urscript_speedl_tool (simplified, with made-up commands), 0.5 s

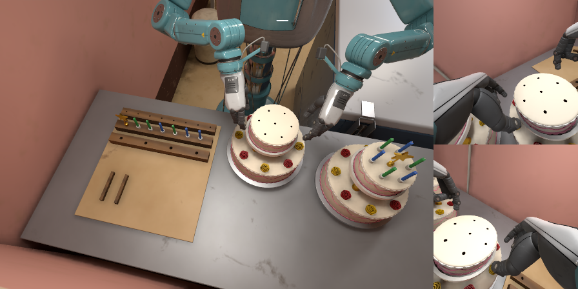R 77 614 402, 31 95 -4, -17 2 -99, 33, tips 15 14 124, 15 80 125, 6 44 74. L 245 611 369, -32 94 6, 18 -1 98, 38, tips 15 -11 124, 15 -83 126, 6 -44 74. Base. Camera 842, 0 89 45, 100 0 0

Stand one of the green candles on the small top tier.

right: speedl(in_tool([-0.189, -0.008, 0.013, 0.06, -0.24, -0.43]), a=5)
right: rq_move(232)
right: set_thumb([0.000, 0.021, 0.000])
right: set_index([0.000, -0.020, 0.000])
right: set_middle([0.000, 0.000, 0.000])
left: speedl(in_tool([-0.045, 0.036, -0.018, 0.47, -0.25, 0.00]), a=5)
left: rq_move(154)
left: set_thumb([0.000, 0.000, 0.000])
left: set_index([0.000, 0.000, 0.000])
left: set_middle([0.000, 0.000, 0.000])
set_base([0.000, 0.000, 0.000])
